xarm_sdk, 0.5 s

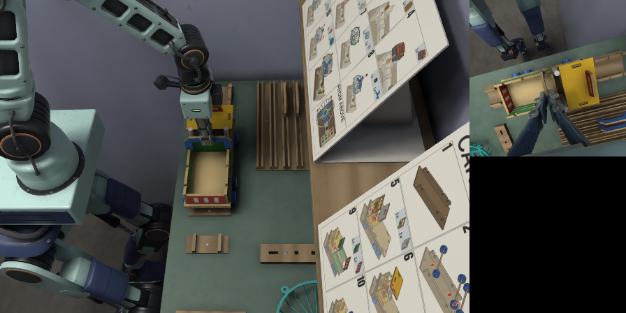R 363 116 134, 1 1 -100, 0 100 1, 5. Base. Camera 515 -562 1024, -8 57 -82, 100 3 -7
arm.set_servo_cartesian([362.9, 116.3, 133.7, 179.6, 0.4, -180.0])
arm.set_gripper_position(30)
base.move(0.0, 0.0, 0.0)

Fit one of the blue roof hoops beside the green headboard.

arm.set_servo_cartesian([362.5, 116.2, 122.5, 179.7, 0.4, -180.0])
arm.set_gripper_position(2)
base.move(-0.2, -0.2, 0.0)
